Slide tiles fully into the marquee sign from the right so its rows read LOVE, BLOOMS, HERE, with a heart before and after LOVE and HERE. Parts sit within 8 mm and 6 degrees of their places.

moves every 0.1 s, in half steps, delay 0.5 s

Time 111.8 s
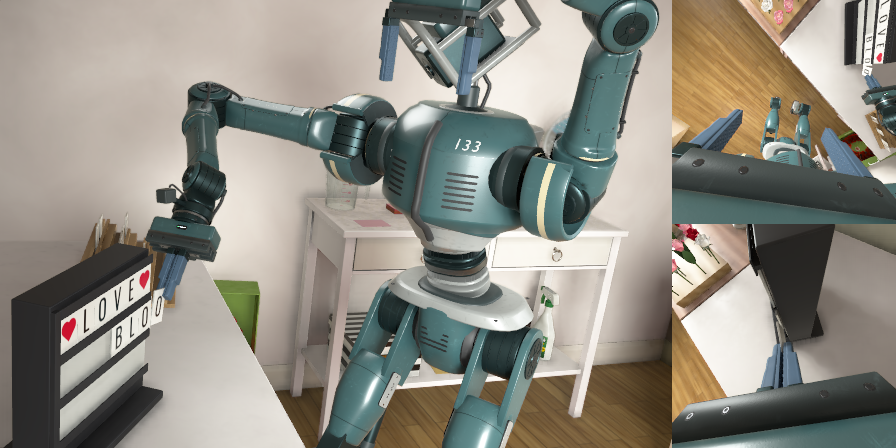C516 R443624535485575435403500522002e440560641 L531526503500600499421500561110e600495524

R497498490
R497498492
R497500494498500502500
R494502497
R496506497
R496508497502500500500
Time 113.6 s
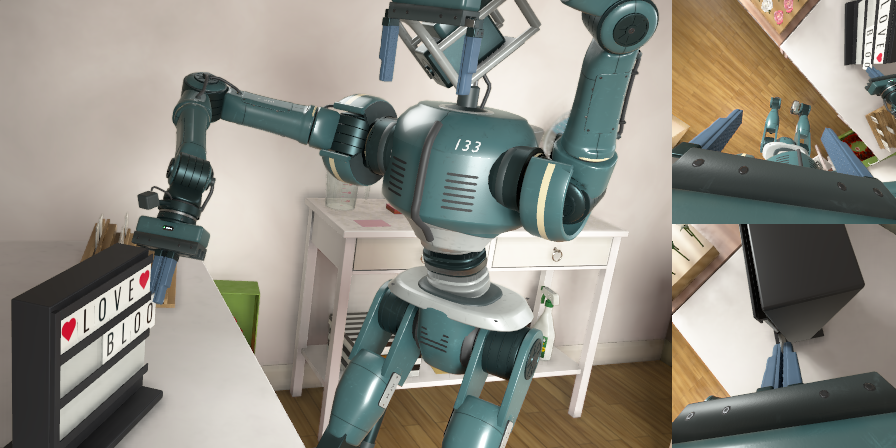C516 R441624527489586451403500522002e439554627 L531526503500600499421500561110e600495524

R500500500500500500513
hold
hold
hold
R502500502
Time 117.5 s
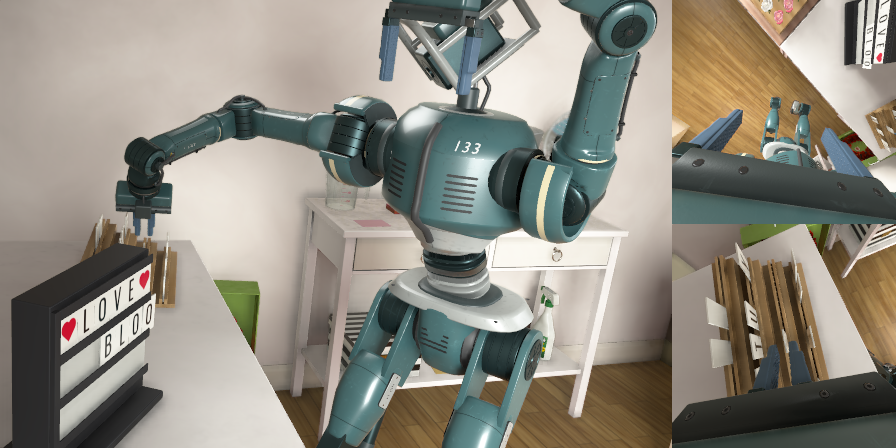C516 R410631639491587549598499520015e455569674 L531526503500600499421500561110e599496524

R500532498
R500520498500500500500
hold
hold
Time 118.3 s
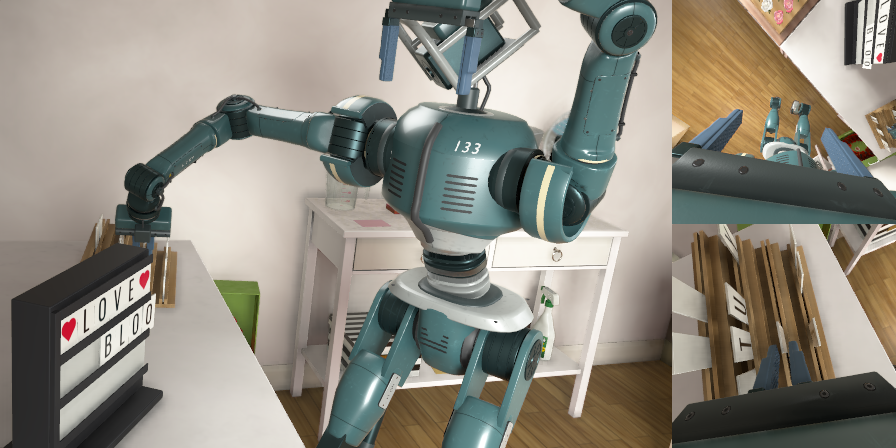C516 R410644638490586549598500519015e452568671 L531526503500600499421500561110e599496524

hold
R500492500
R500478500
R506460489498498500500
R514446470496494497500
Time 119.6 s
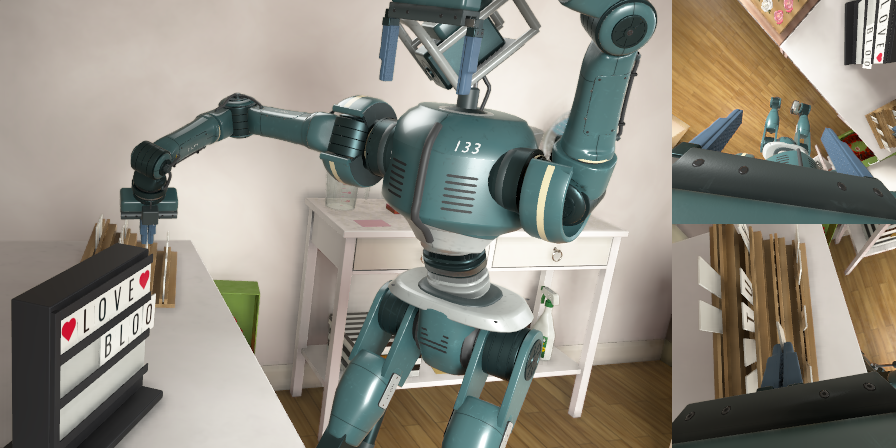C516 R415632626489591541592494538002e452568671 L531526503500600499421500561110e599496524

R535492406471406506500
R537492406470406512500
R537490404471408520500
R535488406472410527500
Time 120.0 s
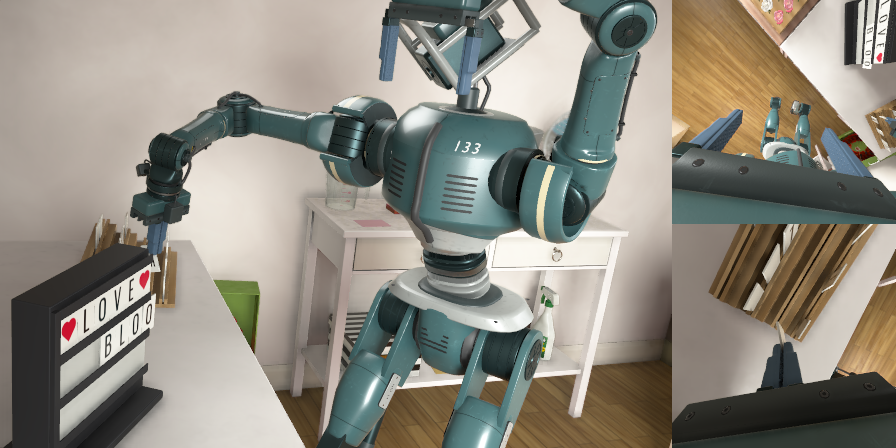C516 R424631605487598513550495587002e452567670 L531526503500600499421500561110e599496524

R535488408473412533500
R533488408472414541500e487490478 Le500500498
R533488402474420545500
R530484393476428547500
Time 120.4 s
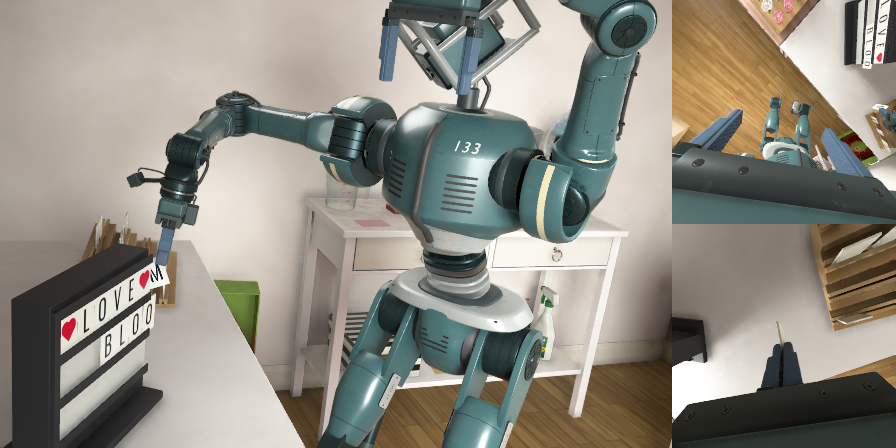C516 R432629585486597482483515597002e451567669 L531526503500600499421500561110e599496524

R524490396481444540500
R511492405487468524500
R500496427494486511500
R493498449
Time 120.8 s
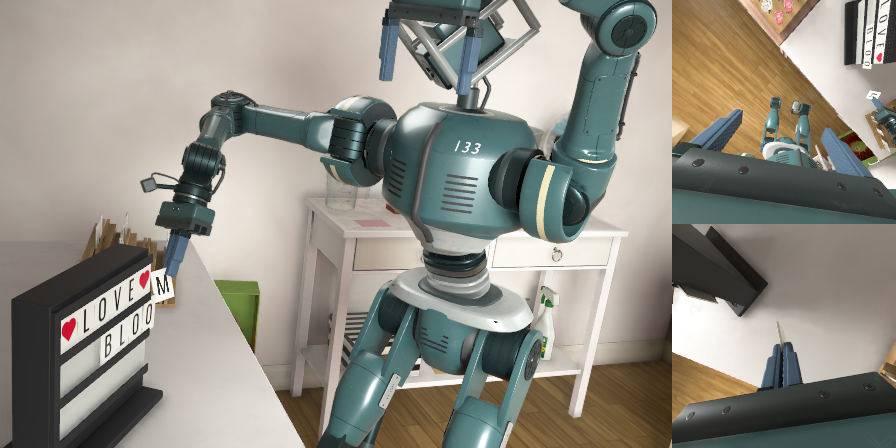C516 R439627565485587454424520562002e449566665 L531526503500600499421500561110e599496524

R492498469
R494500483
R495500491
hold
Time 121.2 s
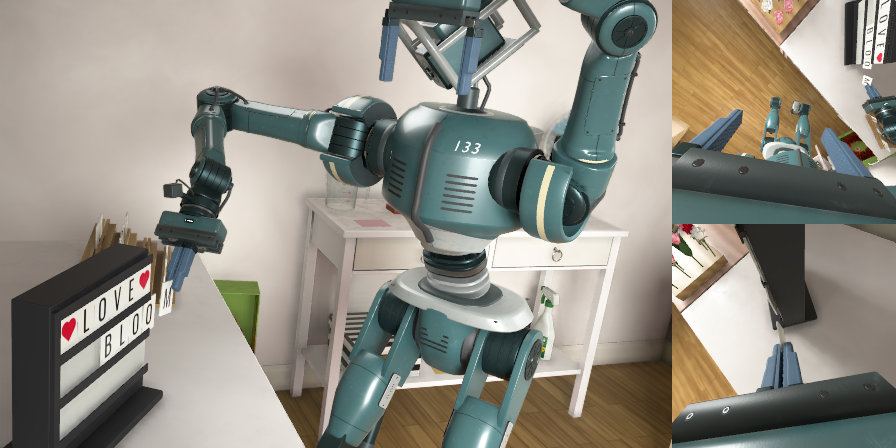C516 R445624544486575436403502524002e442563651 L531526503500600499421500561110e599496524

hold
R500500500
hold
hold
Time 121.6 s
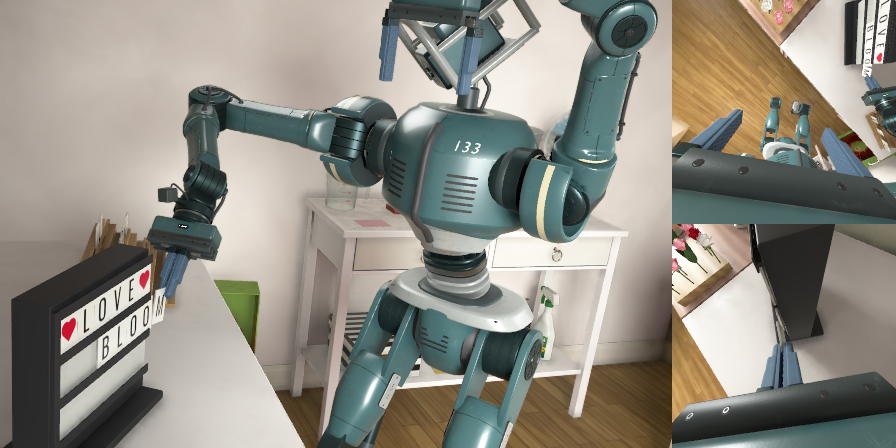C516 R444624536486574435402500522002e440562643 L531526503500600499421500561110e599496524

R499498492498502500500
R496496485
R494498487
R495500493500500502500
R496504497
R496508497502500500500
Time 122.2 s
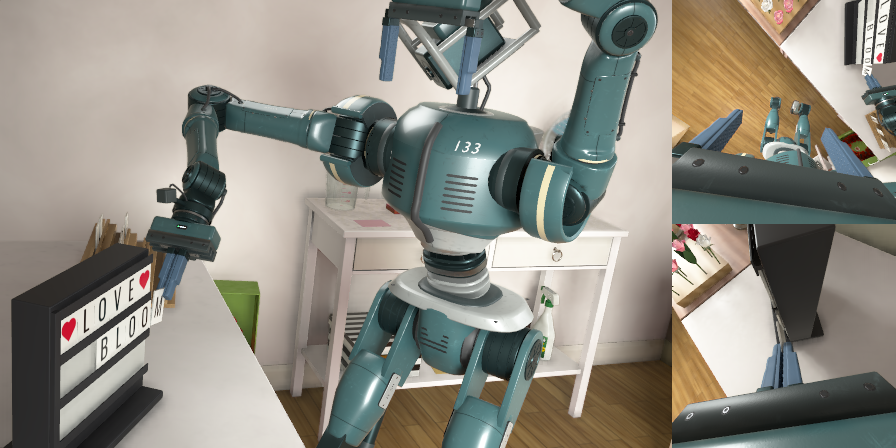C516 R443624535485574435402500522002e440562642 L531526503500600499421500561110e599496524

R497508496506500499500
R497504492512500498500
R496498487519502496500
R496494483523502495500e499468449
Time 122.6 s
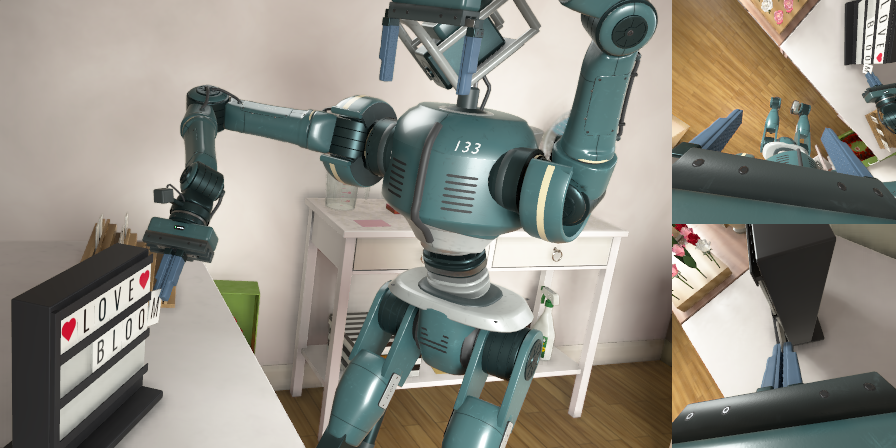C516 R442624533485574434403500523002e440561640 L531526503500600499421500561110e599496524

R495494479521500495500
R495496477517500496500
R496498481
R500498488
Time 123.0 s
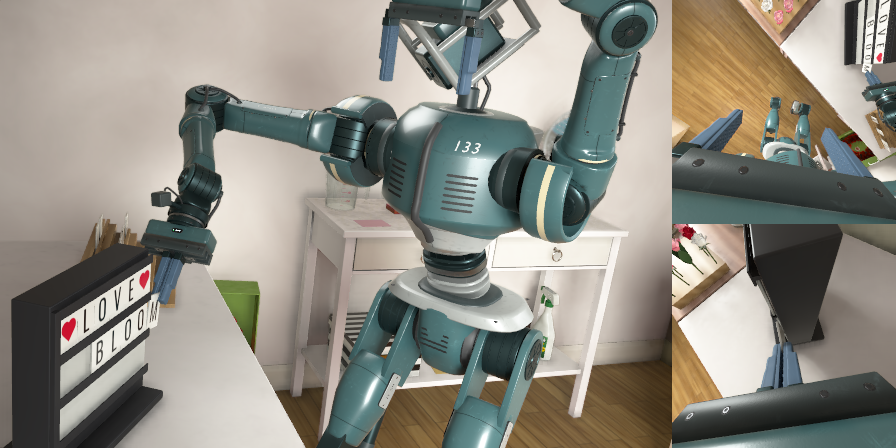C516 R442625532486577437403500522002e439561637 L531526503500600499421500561110e599496524

R499498494500500500500
hold
hold
hold
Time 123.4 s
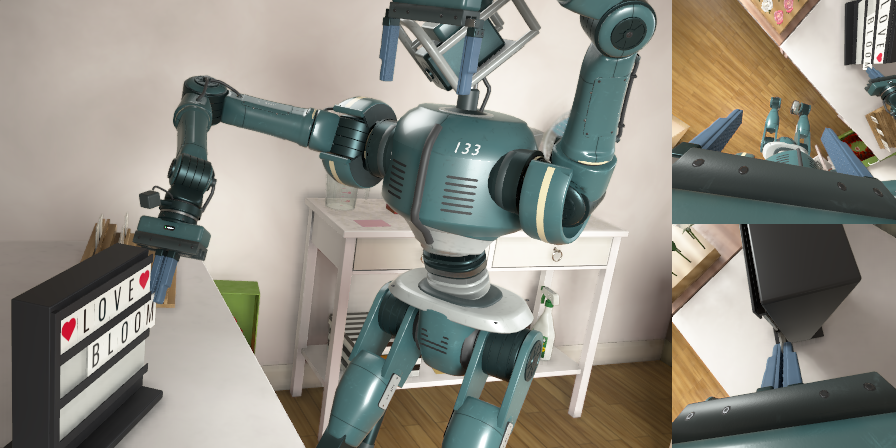C516 R441624528488586450403500523002e439555627 L531526503500600499421500561110e599496524

R500500500500500500513
hold
hold
hold
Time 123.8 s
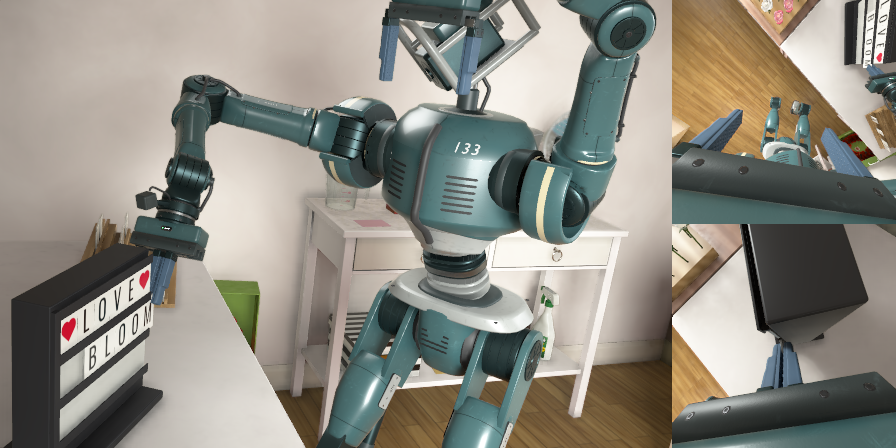C516 R441623526488586451403499523002e439555625 L531526503500600499421500561110e599496524

R503498510
R508496529
R504492557501504496500
R495490584503514492500
R480494600508534483500
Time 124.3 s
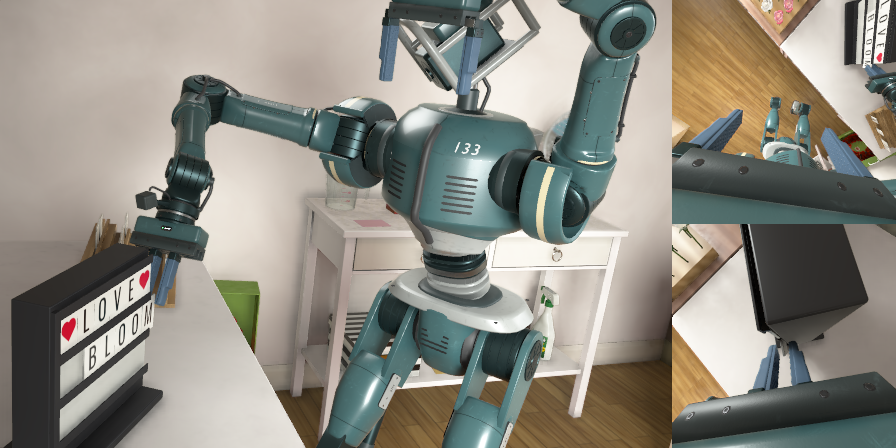C516 R441623526488586451403499523015e439555625 L531526503500600499421500561110e599496524

R464500602512558469500
R456502599517578462500e513506556
R455502593519588464500e511502540
R458502589520590468500e510502532
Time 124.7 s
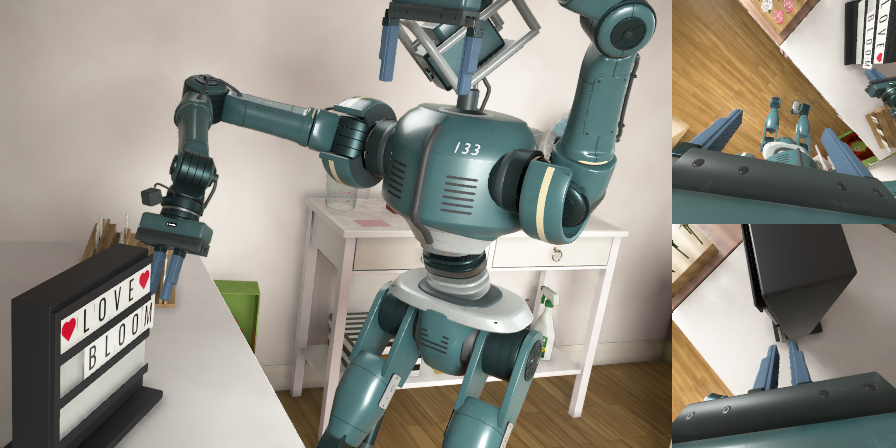C516 R442622532488586451403500524015e439555631 L531526503500600499421500561110e599496524

R458502587520592474500e510502530
R458500587519594478500
R458500585520594485500
R458500587522594489500
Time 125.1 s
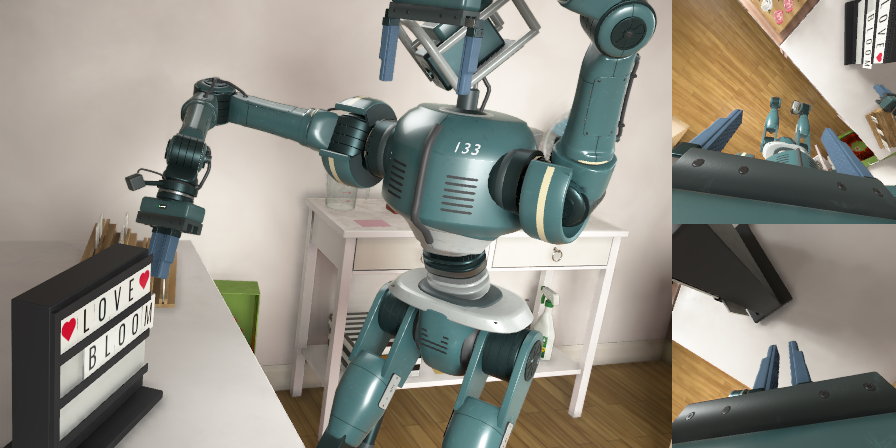C516 R435622553489592463420514559015e442558648 L531526503500600499421500561110e599496524

R458500585521594495500
R458500587520594499500
R458500587522594505500
R458498587523594509500
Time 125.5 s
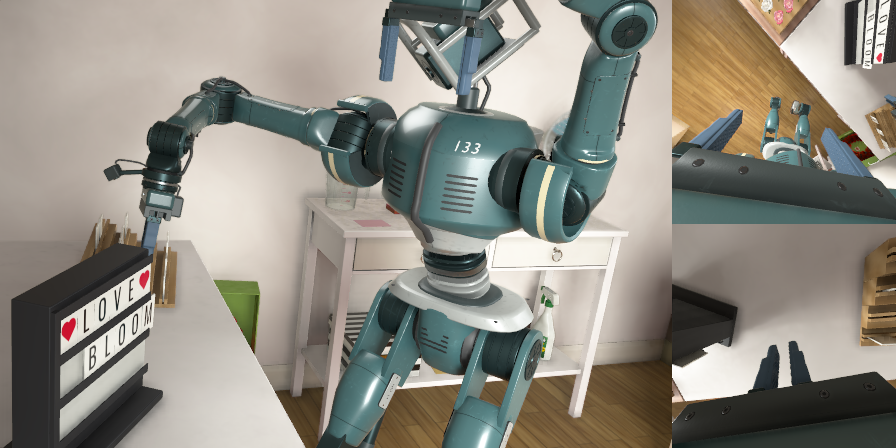C516 R426622572490598484478514597015e444559655 L531526503500600499421500561110e599496524

R458500587522594515500
R458502591520586517500
R455504593518568517500
R459508581512546514500
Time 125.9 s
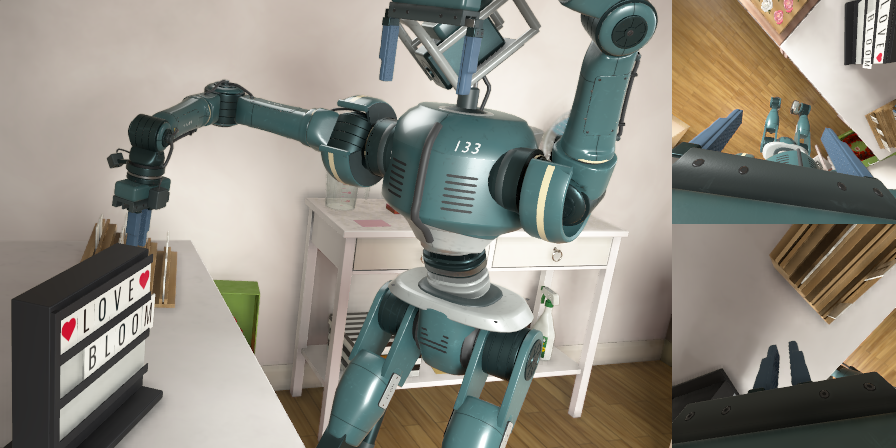C516 R417622590491599505546499589015e446560658 L531526503500600499421500561110e599496524

R470512559507522509500
R481512536504508503500
R492510517
R497506506
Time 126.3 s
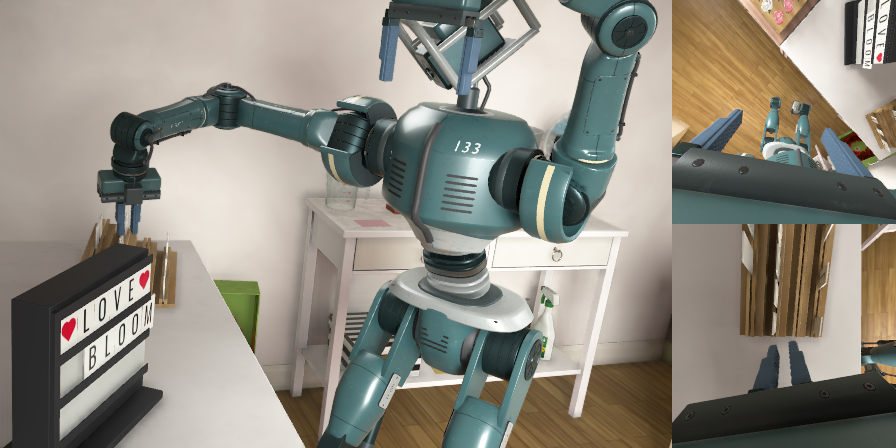C516 R408622609493596526591495541015e447562661 L531526503500600499421500561110e599496524

hold
R498502500
hold
hold
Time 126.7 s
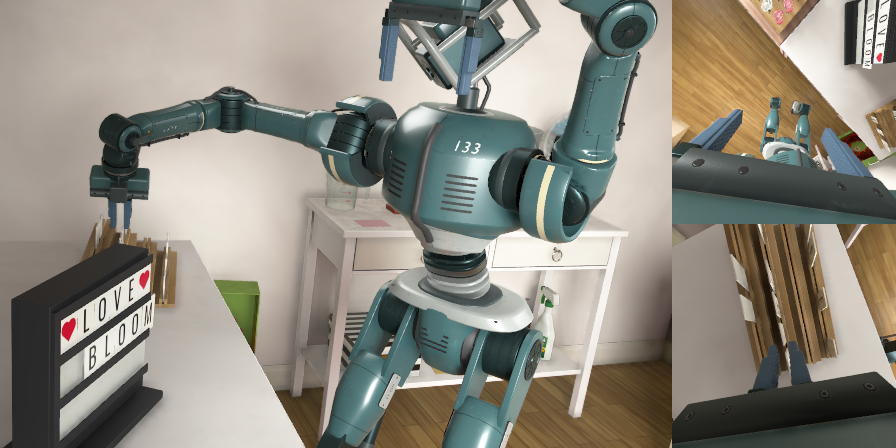C516 R401624622494594533598500519015e449564665 L531526503500600499421500561110e599496524

hold
R500516500
R500532500
R500542500
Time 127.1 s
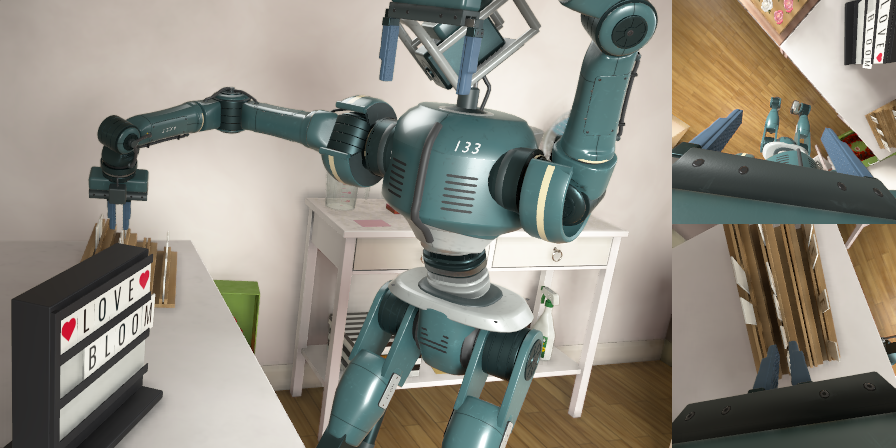C516 R401625623494594534598499519015e449564665 L531526503500600499421500561110e599496524

R498544500500500502500
R498542500
R498534500
R500518500
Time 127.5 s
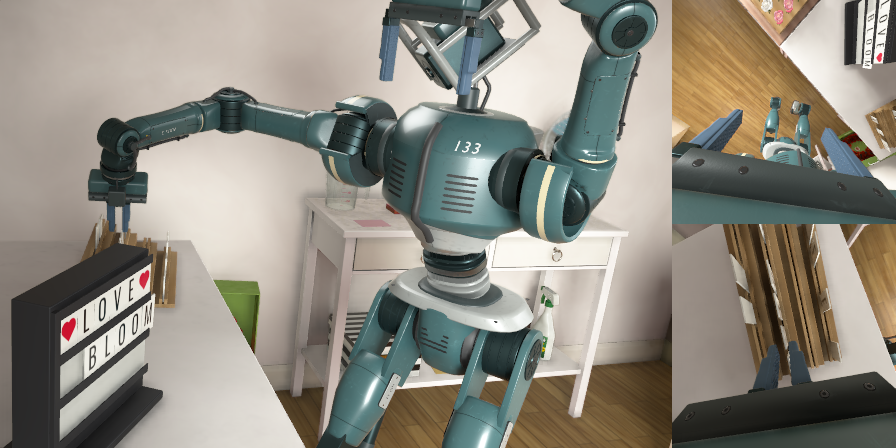C516 R401627623494594534598499519015e449565665 L531526503500600499421500561110e599496524

hold
hold
hold
R500500500500500500485
